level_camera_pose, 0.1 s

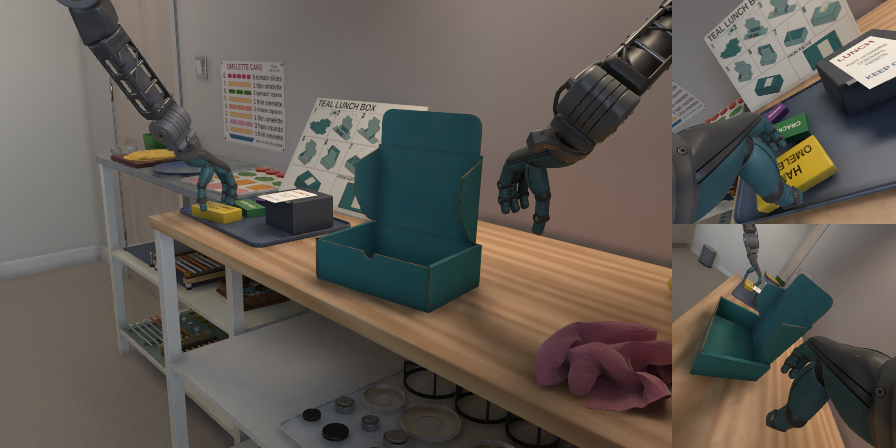R 282 237 910, 3 98 19, -31 -17 94, 60, tips 15 9 125, 21 84 125, 4 84 125, -12 84 122. L -287 348 1459, 1 100 0, -65 0 -76, 66, tips 15 -8 125, 21 -88 126, 4 -89 125, -13 -90 122. Base. Camera 1250, 0 27 96, 100 0 0
R570559478503598519469483594060t500500500i500500500m500500500r500500500 L428587615501600500435500424066t500500500i500500500m500500500r500500500 B500500500

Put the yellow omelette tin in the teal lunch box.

L428590615500600500435500424063t500497500i500504500m500505500r500505500
